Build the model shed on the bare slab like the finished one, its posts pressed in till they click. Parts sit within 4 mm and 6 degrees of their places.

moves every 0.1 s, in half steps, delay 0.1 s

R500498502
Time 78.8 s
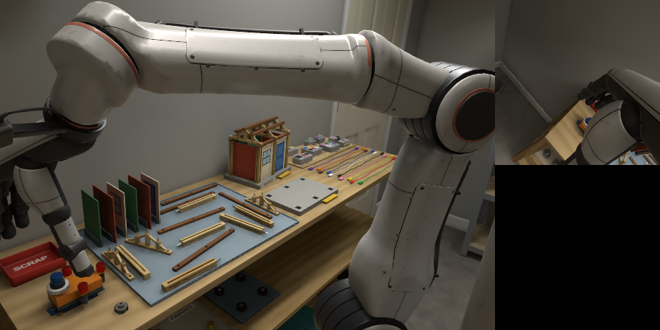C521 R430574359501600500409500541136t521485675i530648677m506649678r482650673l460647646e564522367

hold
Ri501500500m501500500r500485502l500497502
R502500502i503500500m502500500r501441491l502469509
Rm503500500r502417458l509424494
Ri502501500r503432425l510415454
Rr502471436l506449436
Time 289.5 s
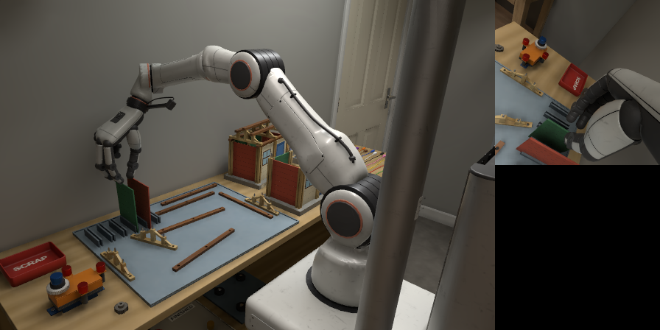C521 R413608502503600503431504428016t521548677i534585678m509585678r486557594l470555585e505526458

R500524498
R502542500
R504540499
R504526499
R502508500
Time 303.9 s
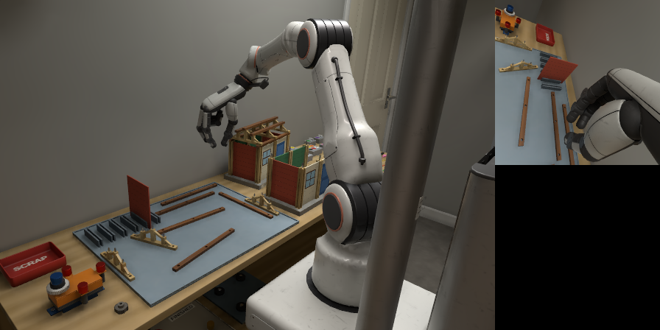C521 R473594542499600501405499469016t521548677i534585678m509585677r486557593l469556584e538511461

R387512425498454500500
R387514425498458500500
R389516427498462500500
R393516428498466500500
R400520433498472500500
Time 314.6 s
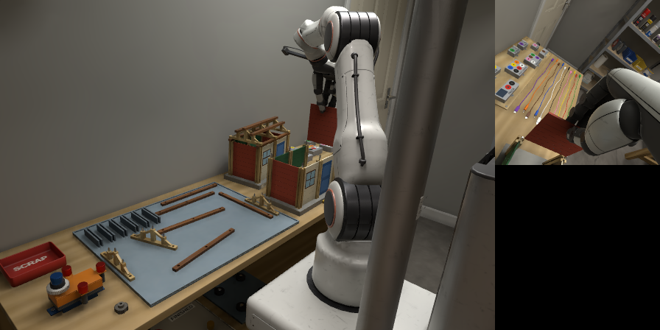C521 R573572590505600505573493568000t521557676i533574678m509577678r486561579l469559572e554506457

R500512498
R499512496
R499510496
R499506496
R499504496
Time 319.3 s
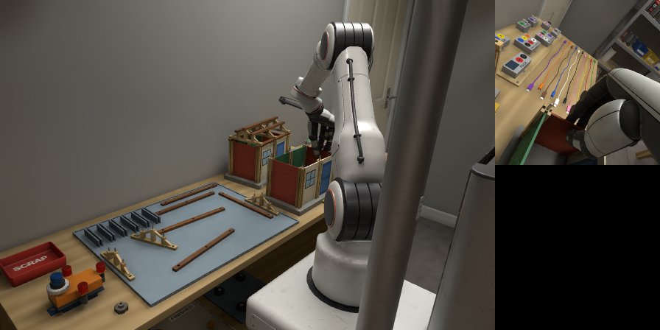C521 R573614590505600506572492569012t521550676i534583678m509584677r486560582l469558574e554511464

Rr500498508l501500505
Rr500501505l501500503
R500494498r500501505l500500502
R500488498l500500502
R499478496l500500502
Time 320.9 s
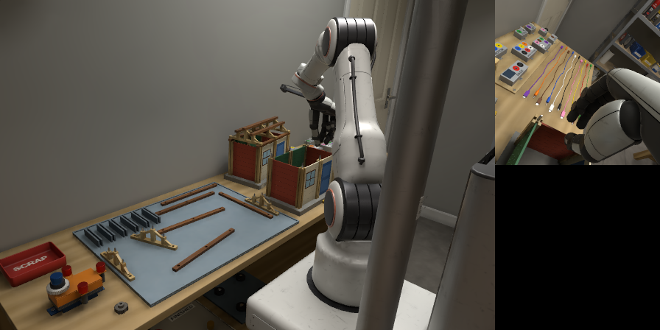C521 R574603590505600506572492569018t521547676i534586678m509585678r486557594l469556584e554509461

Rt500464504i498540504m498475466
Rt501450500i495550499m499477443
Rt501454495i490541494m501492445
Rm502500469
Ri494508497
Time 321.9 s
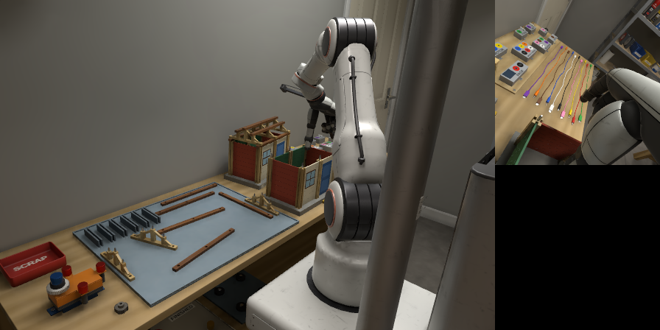C521 R574603590505600506572492569083t522496677i522639678m508562605r486557594l469556584e554509461

R492486491t500512500i500489500
R484480486t500510500i500489500
R474478480500502500500t500511500i500488500
R461478472500508500500t500512500i500488500
R449480462500514500500t500510500i500488500
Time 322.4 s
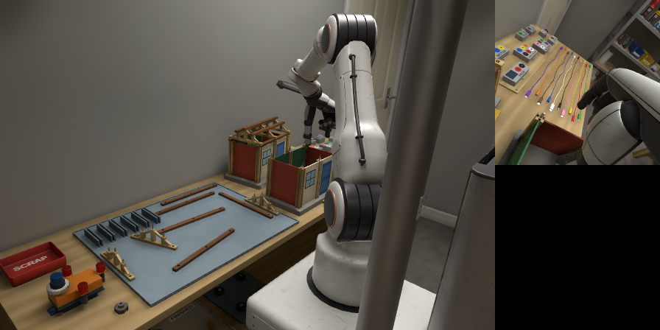C521 R568599586505600507574492567058t522513677i522622678m508562605r486557594l469556584e552506457

R438488453498518502500t500508498i500488495
R427490447498522502500t500508493i500488488
R420496442498528502500t500509485i501488480
R417500440498532502500t501507485i502490484
R415504441496536503500t500503492i502490492
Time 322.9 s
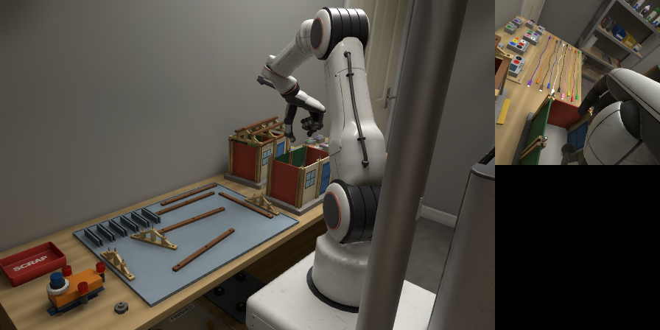C521 R548597573505600506587493548032t522528663i523601658m508562605r486557594l469556584e545504453

R415506441496538503500t501506492i501490499
R415512441496538503500t502511494i501495500
R417514440496540503500t502510495i501495499
R417516438496542503500t501507498i500497499
R417518440496542503500t500504500i500497500
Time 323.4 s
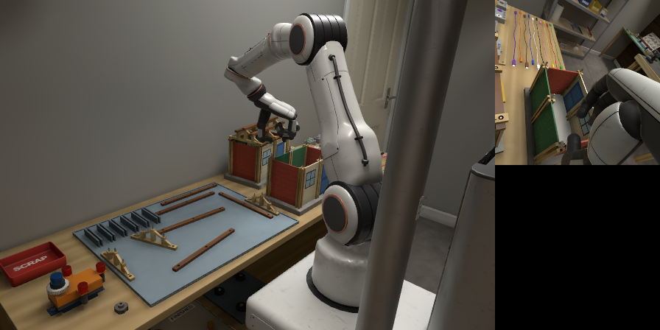C521 R525600558505600504599495513015t524540655i525591656m509562605r486557594l469556584e534509456

R420522442497542505500t500502500
R420524442497544505500t500502500
R420526442497544505500t500499499i500497499
R422530444497542505500t501504498i501494497m500500497r500501497l501500498
R422534444497540505500t500501500i500499499m501500500r499500500l501500500
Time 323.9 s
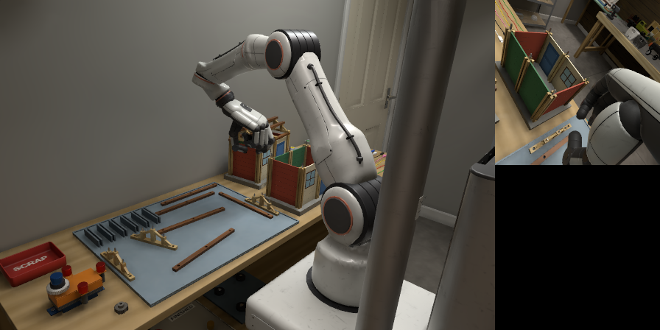C521 R502606543503600502596497472011t524543654i525588656m509562604r486557593l470556584e522518461

R424536445497540505500i500502501m500500501r500500501
R424542445497540505500
R429546447497536505500
R431550448497534505500
R431556450499532504500
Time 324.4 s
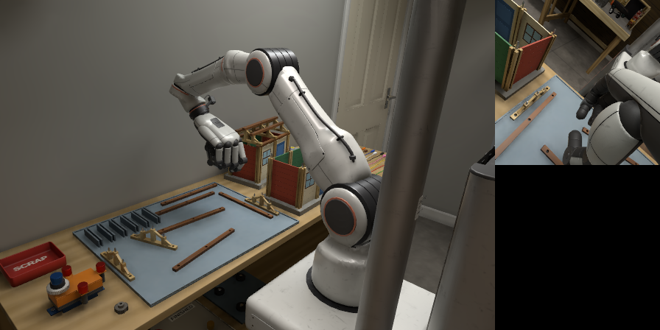C521 R480619528502600500579498438011t524543654i525590657m509562605r486557594l470556584e512528466

R438562455499528504500
R447566460499524506500
R456570467499518506500
R468572475499510504500
R479568483499504504500
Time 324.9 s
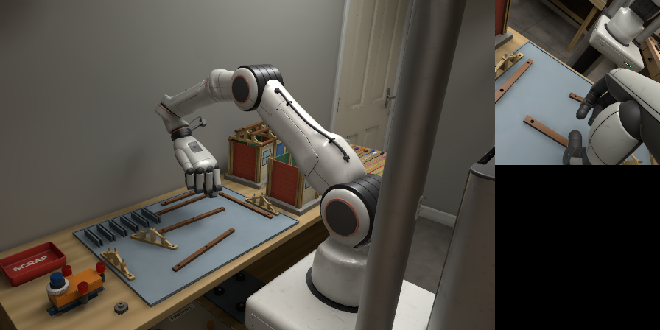C521 R468636520501600500567499426011t524543654i525590657m509562605r486557594l470556584e505537468

R488556490
R495540495
R500528498500500502500
R502516500
R502506500
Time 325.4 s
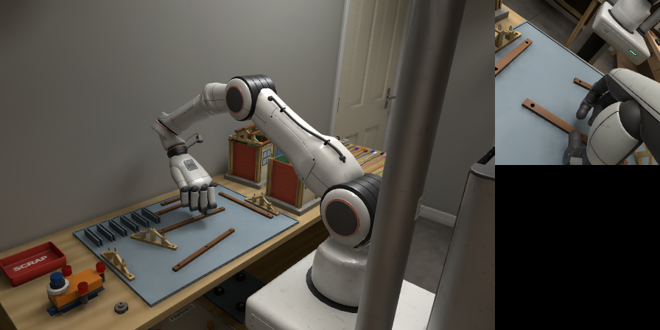C521 R466647518500600499567500426011t524543654i525590657m509562605r486557594l470556584e503542469

R502502500
hold
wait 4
R504498499
hold
hold
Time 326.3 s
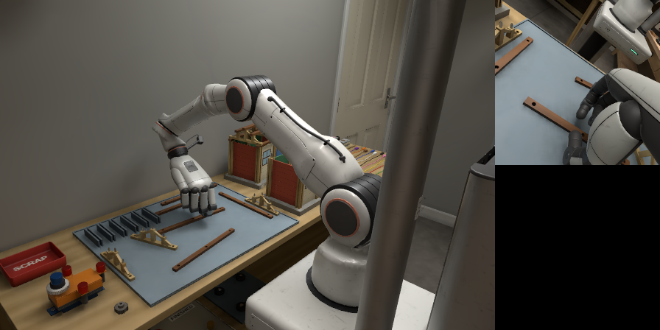C521 R466647519500600499567500426011t524543654i525590657m509562605r486557594l470556584e503542469

R502498500
hold
R502500500
R502508500
R504514499
R504518499
R502520498
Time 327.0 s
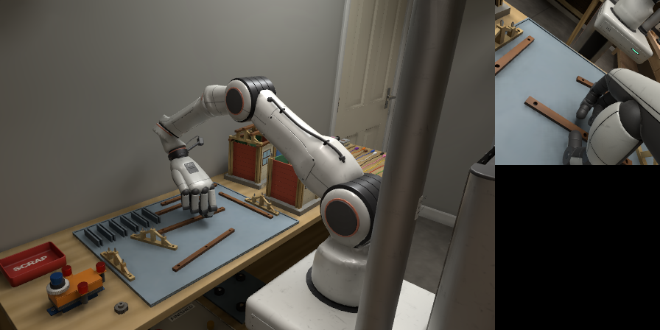C521 R466650519500600499567500426011t524543654i525590657m509562605r486557594l470556584e503543470

R500516498
R502512500
R502504500
hold
R502502500
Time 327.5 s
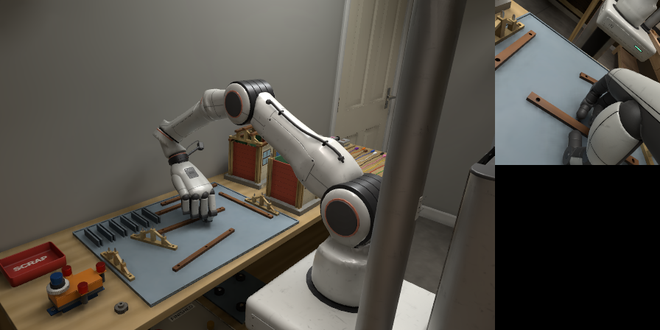C521 R466653519500600499567500426011t524543654i525590656m509562605r486557594l470556584e502544470

Ri499500501
Rt500503500i499498501
Rt500505501i500496501
Rt500504500
Rt500503500i500495500
Rt500503500i500495500
Ri501495500
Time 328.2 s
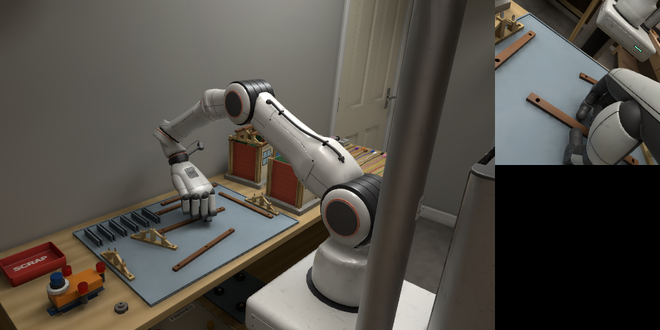C521 R466653518500600499567500426003t524549655i525585656m509561605r486557594l470556584e502544470

Rt500503500
Rt500503500i500496501
Rt500499499i499500500
Rt501503497i501495498m500500499r500500498l500500499
Rt501509495i502490495m500500496r500500496l500500496
Rt502513494i503487494m500500495r500500496l501500496
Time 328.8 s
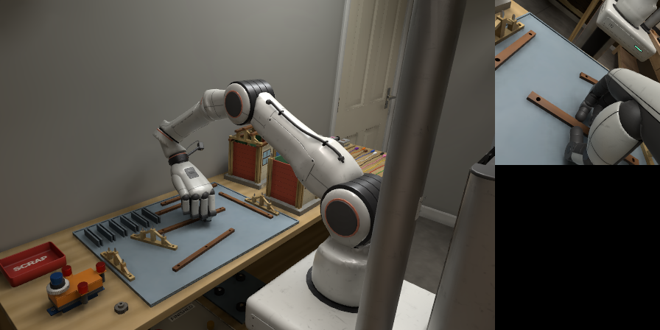C521 R466653519500600499567500426000t525552653i526582655m509561603r486557592l470556583e502544470

Rm500500495r500500496l501501496
R502502500t502513494i502488494m500500495r500500496l501501496
Rm500500496r500500496
Rm500500496r500501496l500501497
Rm500500496r500501496l500501497
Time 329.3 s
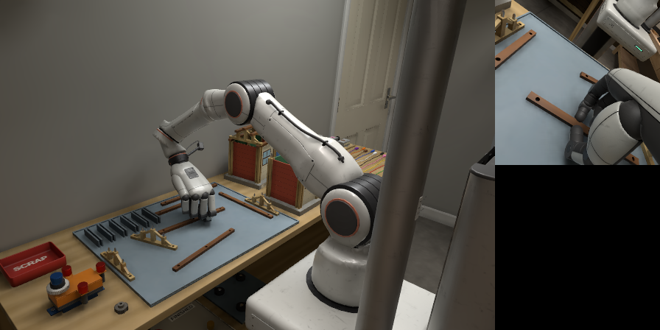C521 R466653519500600500567500426000t525552653i527582655m509561595r486557585l470557577e502544470

Rt501513495m500500496r499501496l500501497
Rm500501496r499501497l500501497
hold
Rm500502498r500502498l500501498
R502498500
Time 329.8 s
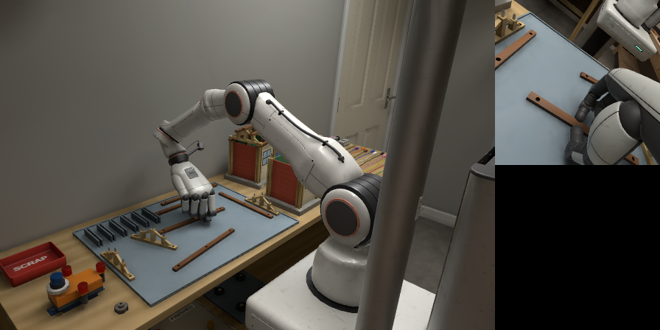C521 R466653519500600500567500426000t525552654i527582655m509563590r486559581l469559573e502544470

hold
R502496500i502487493r499502499
R504482497
R504466499
R505446507500490500500
